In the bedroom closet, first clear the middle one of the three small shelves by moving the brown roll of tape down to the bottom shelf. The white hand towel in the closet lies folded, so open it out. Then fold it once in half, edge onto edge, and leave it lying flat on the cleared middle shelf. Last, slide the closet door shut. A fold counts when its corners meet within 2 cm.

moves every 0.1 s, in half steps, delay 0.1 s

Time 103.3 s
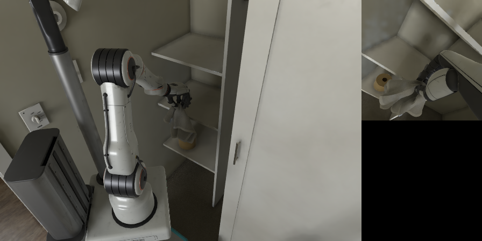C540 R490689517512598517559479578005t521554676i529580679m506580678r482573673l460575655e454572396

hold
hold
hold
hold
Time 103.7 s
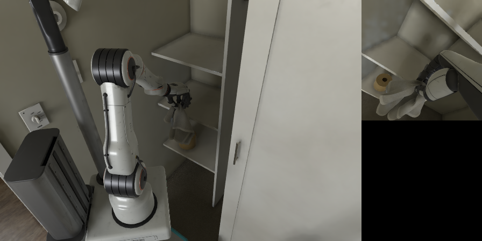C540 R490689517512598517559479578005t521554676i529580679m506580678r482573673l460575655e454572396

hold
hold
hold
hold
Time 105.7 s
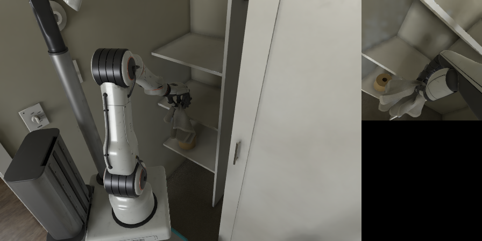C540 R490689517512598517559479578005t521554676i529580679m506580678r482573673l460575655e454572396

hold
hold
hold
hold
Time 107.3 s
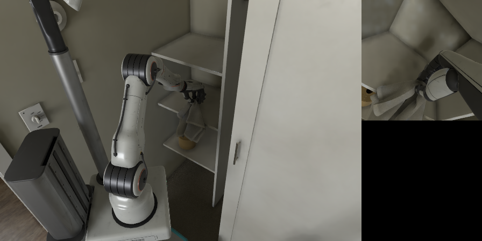C540 R514705549519597514560477576005t520554676i529580679m506580678r482573673l460575655e465592429

R548528567513504491500
R547532565513504491500t504531488i499479492
R547532563513504491500
R547534563513502491500
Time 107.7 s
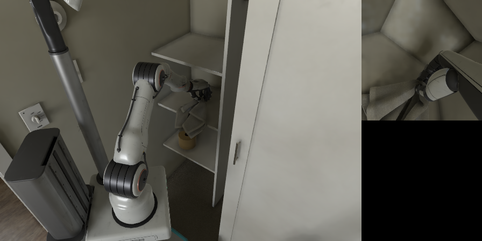C540 R525711564525595519561469573005t520554676i529580679m506581678r482573673l460575655e470605440

R545534561511502491500i500478492
R543530558508502492500r500499500
R541526554508502494500m500490496
R539522550i497478491
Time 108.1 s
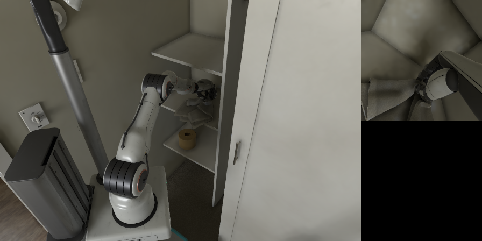C540 R536719577530592523561462570005t521555676i531580680m506581678r482573673l460575655e474622448

R537520550l501499500
R535516548t504531487
R528514540
R515508523
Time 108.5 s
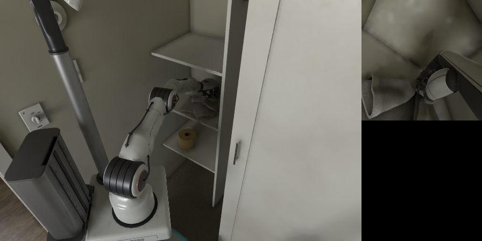C540 R544723588531592524561461569004t520555676i530580680m505581678r482572673l461575655e478642453

R504502506
R500498500
Rt504531488
hold
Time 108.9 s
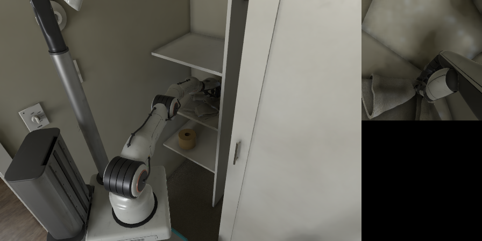C540 R546724591532591525561460569004t520555676i530580680m505581678r482572673l461574655e479650454

hold
Rt504525490i499482493m501493496r500503500l499503500
Rt502505496i500498497m501504498r499514500l498512501
Rt501485500i500515500m501515499r500520501l499523500
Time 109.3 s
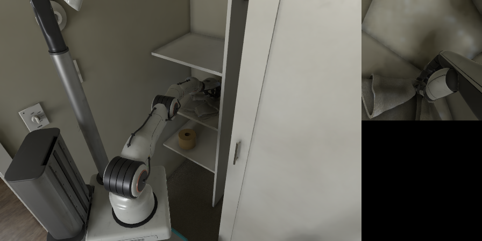C540 R546724592532591526561460569005t521555676i530581680m505581678r482574673l461576655e479650454

Rt501478501i500518499m500515500r500524501l500522500
Rt501476502i499518499m500515501r501515499l501513499
Rt500486501i500508499m500507501r500508499l501508499
Rt500491500i500502499m500502500
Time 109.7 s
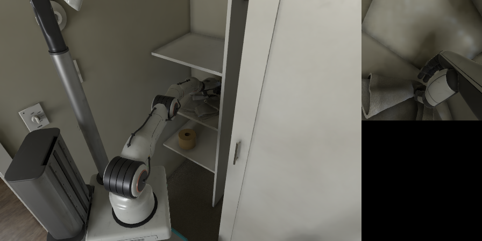C540 R547724592532591526560460569043t522535676i530600678m506599678r482599673l460599655e479650454

Ri500498500r500501500
hold
hold
R498498496t500495501m500499500r500499500l500499500
R494476492t500503501i500495500m500495500r500495500l500495500
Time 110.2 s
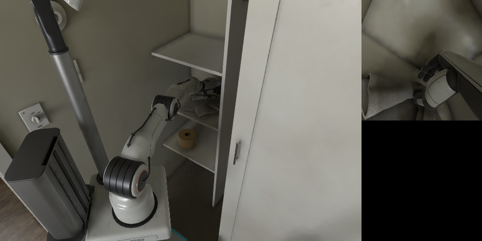C540 R546724592532591526560460569046t521532676i530599678m506600678r482600673l461603655e479650454

R489452485t500509501m500495500
R477440473500498500500t500506500i500495500m500495500r500495500l500495500
R466446460498498504500t500505500i500497500m500497500r500497500l500497500
R453464443498496508500t500503500m500499500r500495500l500494500
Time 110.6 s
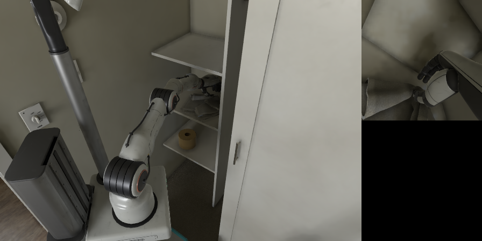C540 R544716589532591526560459569035t521538677i530594678m506595678r482595673l461598655e477637453

R442482431496494508500t501510498i500495499m500498499r500495500l500494500
R436490424493494510500t500501500i500499500m500499500r500499500l500499500
R434490424493494510500t500499500r500502500l500503500
R436492424493494510500t499497501r500503500
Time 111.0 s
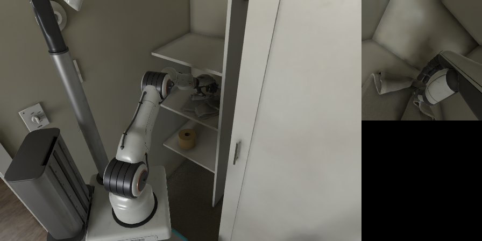C540 R532710576526593526559464572026t522544676i530590678m506592677r482590673l461592655e473614445

R438494427491494512500i500501500
R447496439493496510500
R459498452494496508500
R478502471
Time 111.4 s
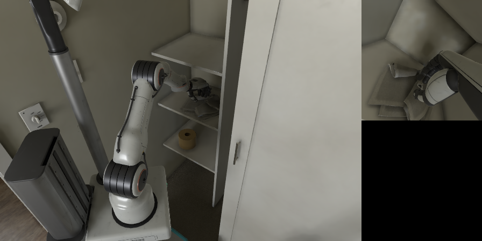C540 R519708562519595524558469575030t521541677i530592678m506592678r482593673l461596655e469600436

hold
hold
hold
hold
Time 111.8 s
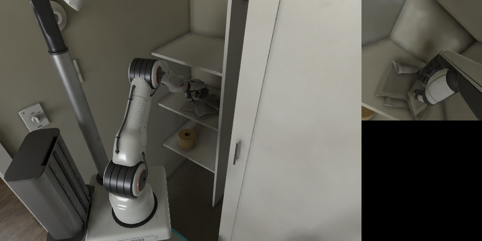C540 R516708559517596522558472577030t521541677i530592678m506592678r482593673l461596655e468597434

hold
hold
R498500496
hold
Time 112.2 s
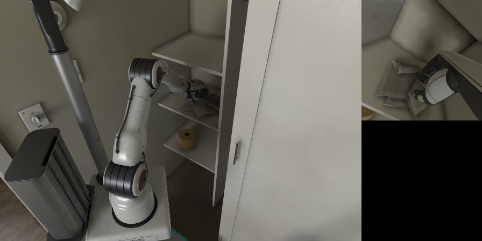C540 R516708558517596522558473577030t521541677i530592678m506592678r482593673l461596655e468597434

hold
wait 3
Re498506496
Re496510492
Re497512490
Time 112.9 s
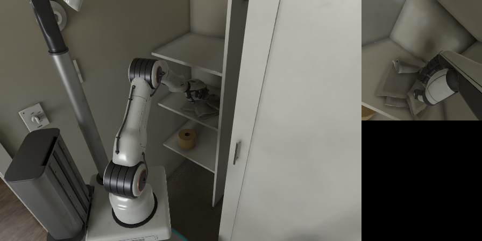C540 R516708558517596522558473577030t521541677i530592678m506592678r482593673l461596655e468598433

R498498498e497514490
Re497518488
Re497520486
R500500496e497522486
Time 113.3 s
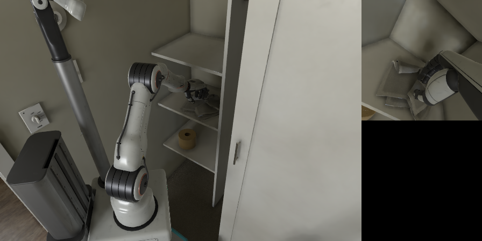C540 R516708558517596522558473577030t521541677i530592678m506592678r482593673l461596655e467601431

Re497524486
Re495526486
Re495528486
Re495528486
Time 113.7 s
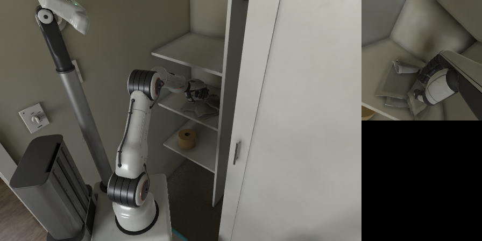C540 R516708558517596522558472577030t521541677i530592678m506592678r482593673l461596655e466606428

Re497528486
Re497530488
Re497530488
R498502498e497530488
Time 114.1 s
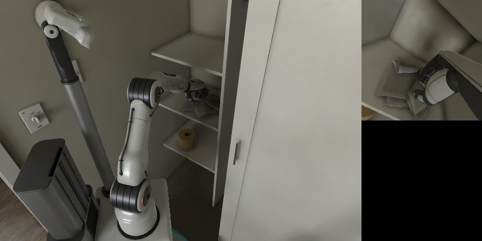C540 R516707558517596522558472577030t521541677i530592678m506592678r482593673l461596655e465613425

Re497532490
Re497530490
Re498526492
Re498522494
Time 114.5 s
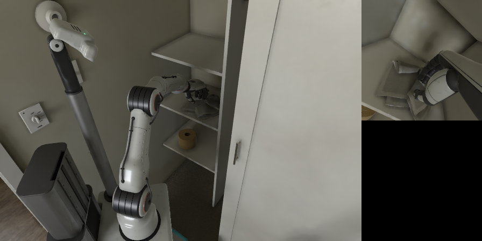C540 R516708558517596522558472577030t521541677i530592678m506592678r482593673l461596655e465619422

Re498518496
R500504498
Re500510500
hold
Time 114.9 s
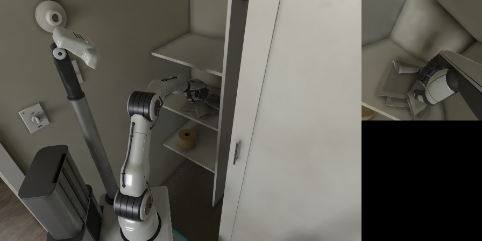C540 R516708558517596522558472577030t521541677i530592678m506592678r482593673l461596655e464623421

hold
hold
hold
R498502502500498500500
